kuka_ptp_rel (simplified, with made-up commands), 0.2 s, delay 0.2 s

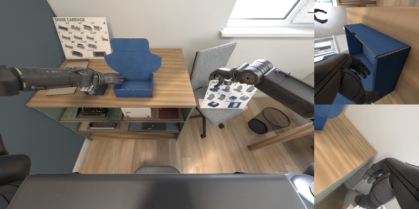R joints 60 72 -61 109 63 -49 26, 557 -309 942, 17 4 -98, 95 26 17, 36, tips 13 15 104, 18 63 105, 3 63 105, -11 63 102, -23 65 91. L joints 107 50 -138 89 3 9 23, 633 256 886, 77 8 -63, 1 99 13, 36, tips 13 -14 104, 18 -63 105, 5 -62 105, -11 -64 102, -23 -64 92. Torso joints 680. Base. Head 0 54. Camera 126 0 1339, 58 0 -82, 0 -100 0

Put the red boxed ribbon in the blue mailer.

R: PTP_REL {A1 0.00, A2 -0.06, A3 -0.02, A4 -0.08, A5 0.00, A6 0.01, A7 -0.04}
R: GRIP(35.9)
L: PTP_REL {A1 -0.72, A2 0.55, A3 1.17, A4 0.11, A5 -4.75, A6 -0.04, A7 3.86}
L: GRIP(36.4)
